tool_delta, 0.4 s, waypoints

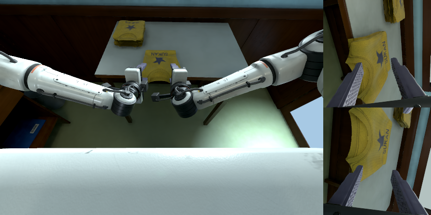R 51 402 415, -6 41 91, 1 -91 41, 57. L -81 401 418, 11 41 91, 1 -91 41, 57. Base. Head 0 60. Camera 1256, 0 87 50, 100 0 0

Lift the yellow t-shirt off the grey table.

R510405512455511494503 L492405513454490506503 B500500500
